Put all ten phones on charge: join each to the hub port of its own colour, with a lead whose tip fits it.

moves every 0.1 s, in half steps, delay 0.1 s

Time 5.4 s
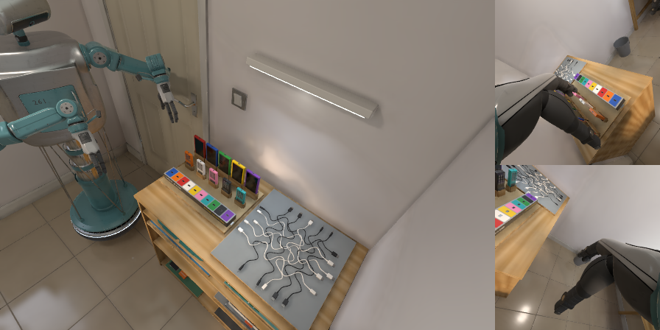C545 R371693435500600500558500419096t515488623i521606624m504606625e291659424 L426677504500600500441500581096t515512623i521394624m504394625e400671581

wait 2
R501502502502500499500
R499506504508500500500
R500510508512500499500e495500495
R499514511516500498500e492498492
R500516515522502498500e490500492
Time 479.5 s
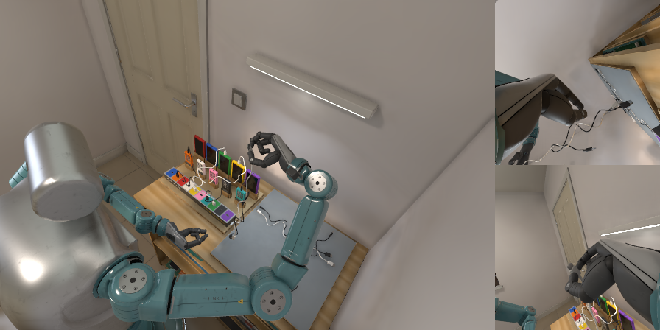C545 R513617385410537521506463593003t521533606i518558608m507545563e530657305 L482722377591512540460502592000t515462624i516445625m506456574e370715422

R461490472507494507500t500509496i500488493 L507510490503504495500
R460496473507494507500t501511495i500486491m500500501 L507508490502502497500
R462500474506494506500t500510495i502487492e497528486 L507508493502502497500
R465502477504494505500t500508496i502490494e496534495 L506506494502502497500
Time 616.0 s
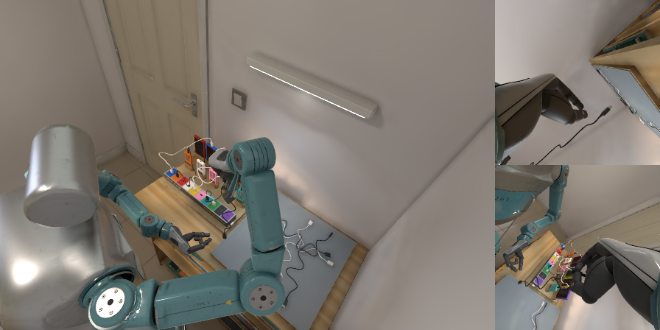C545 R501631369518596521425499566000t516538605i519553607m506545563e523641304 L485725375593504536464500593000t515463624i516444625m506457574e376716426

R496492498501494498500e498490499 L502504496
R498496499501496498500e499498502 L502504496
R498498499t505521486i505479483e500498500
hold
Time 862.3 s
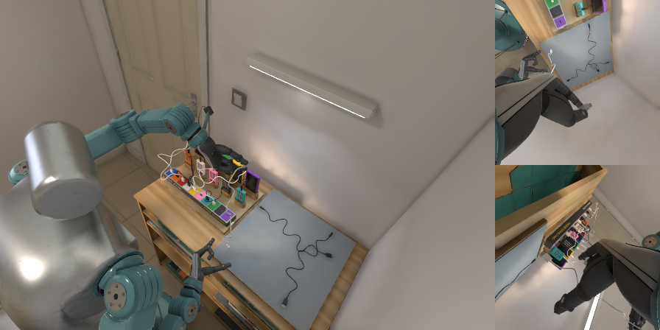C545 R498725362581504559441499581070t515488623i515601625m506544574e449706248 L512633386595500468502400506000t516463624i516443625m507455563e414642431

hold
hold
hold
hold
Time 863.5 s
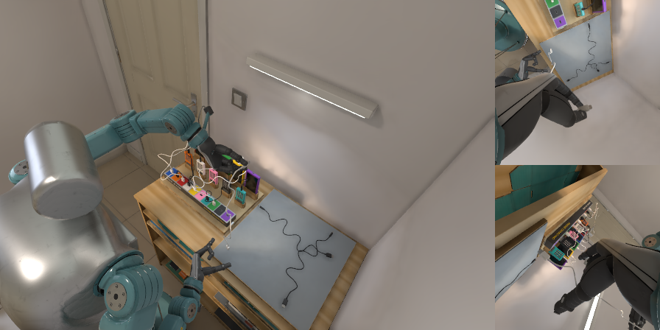C545 R498726362581504559441499581070t515488623i515601625m506544574e449706248 L512633386595500468502400506000t514463623i516443625m507455563e414642431

R505506503488498514500t500517501i500489500 L508516506
R504506505484498520500t500512500i500490499 L510520507
R505508506480498525500t500511500i500492499 L509522508
R508510506476496528500i500490500 L508520506
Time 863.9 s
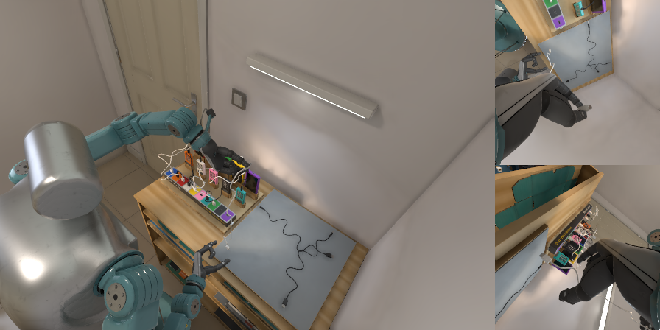C545 R498727363578519559440500580045t516506624i516589625m506544574e458704247 L514637387595500468502400506000t514463623i516443625m507455563e414644431

R510510507475496529500t500506500i500494500 L505516503
R510510507475496529500i500495500e591480511 L502510501
R510510507477496530500t500499500i500499500 L499508502
R512512508477496530500t500509499i500490499m500500499 L500508500
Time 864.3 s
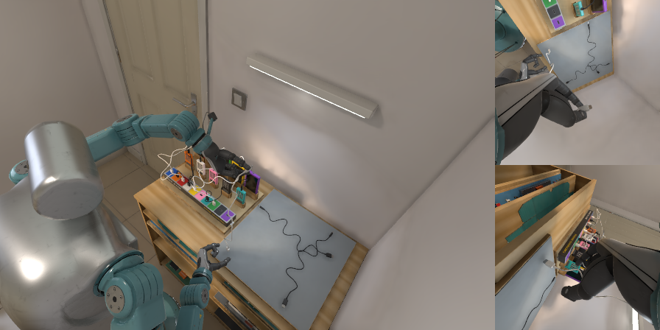C545 R500731364570545556437501578035t515513624i516581625m506544574e477700248 L514640388595500468502400506000t514463623i516443625m507455563e414646432

R510512510475496529500t500501500i500499500m500500501 L500508500t506478491
R510512510475496529500t500508499i500492499m500500499 L500506500
R510510507478496526500t500498500i500504500m500500501 L500506500
R510508507481498524500 L500506500
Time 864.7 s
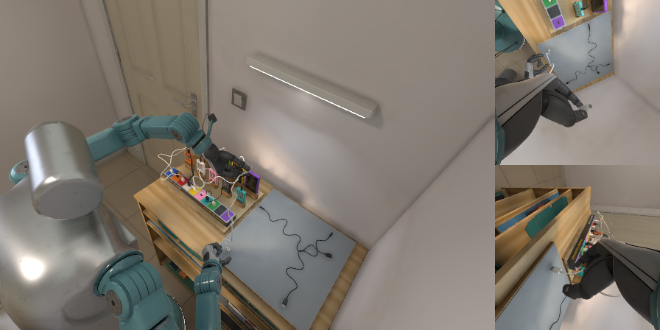C545 R502734366556568547435501576026t516518624i515574625m506544574e496694254 L514641388595500468502400506000t516464624i516443625m507455563e414647432

R507506504486498517500 L500504500
R503504502492498512500
R502502501 L500502500
R500500500499500502500
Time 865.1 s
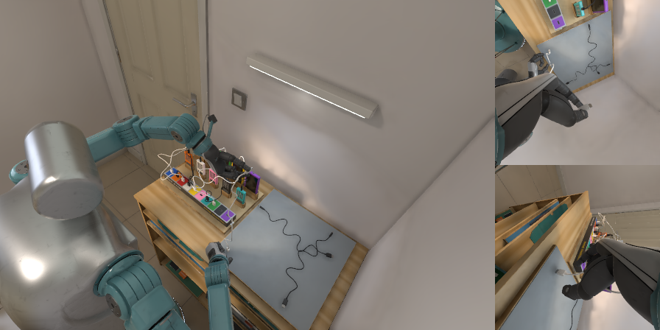C545 R503736366547577542434500575031t515515624i515579625m506544575e505689259 L515642388595500468502400506000t516464624i516443625m507455563e414647432

L500500500
hold
Lt502477491i505524489
hold
hold
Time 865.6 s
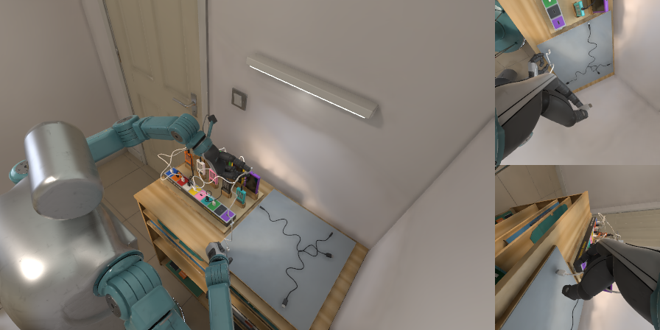C545 R503736366547578542434500575031t515515624i515579625m506544575e505688259 L515642388595500468502400506000t516464624i516443625m507455563e414647432

R501506503504500498500t500505500i500495500
R498512506509500494500i500490500
R498520511518500488500t500505500i500496500
R497526515523500484500t500504500i500496500
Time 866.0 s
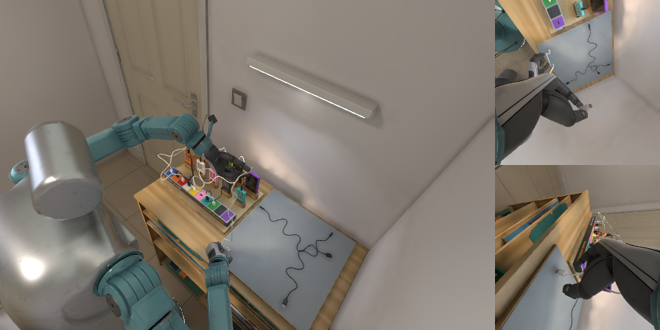C545 R503737367549575544434499575026t515518624i515575625m506544575e503690258 L515642388595500468502400506000t516464624i516443625m507455563e414647432

R496532517527498482500t500503500i500497500
R497534519529498479500t500503500
R498534518528500480500t500508499i500493499m500500499
R499532519526500484500t500501500i499500500
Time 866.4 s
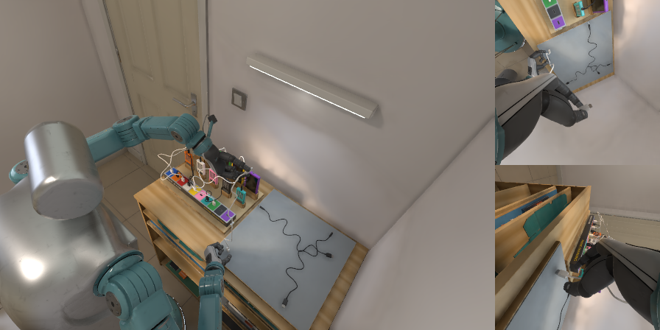C545 R502742371557559557433494574020t516522624i516570625m506544575e492700257 L515642388595500468502400506000t516464624i516443625m507455563e414647432

R504524519519500486500t500507499i500493499
R511516520511500491500t500498501i500502501
R512508515m500500501
R510504510
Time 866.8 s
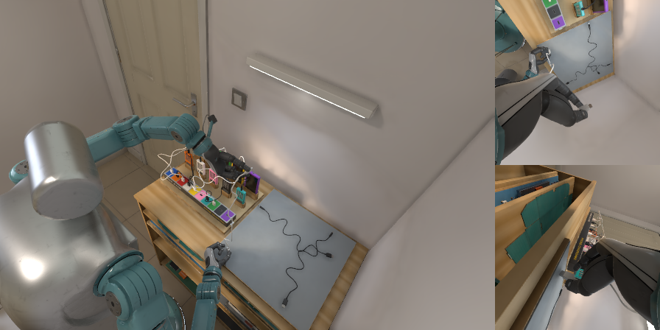C545 R504747375563544564432490573012t516527624i515566625m506543574e485707259 L514642388595500468502400506000t516464624i516443625m507455563e414647432

hold
hold
hold
Rt500507500i500495500
hold
